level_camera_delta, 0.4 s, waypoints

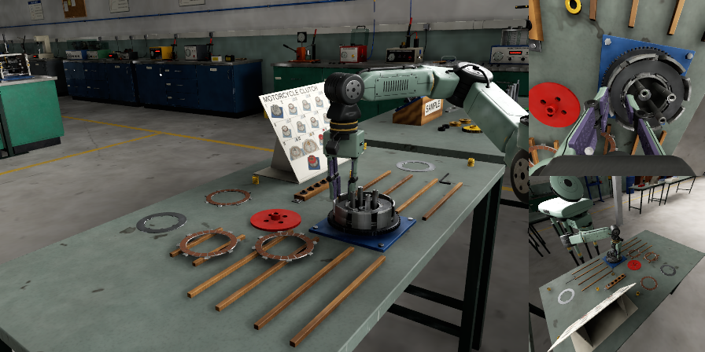R 174 383 1019, 0 100 0, 87 -1 -49, 27. Base. Camera 468, -1 31 95, 100 4 0

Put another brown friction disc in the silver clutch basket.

R500495500500500500511 B500500500
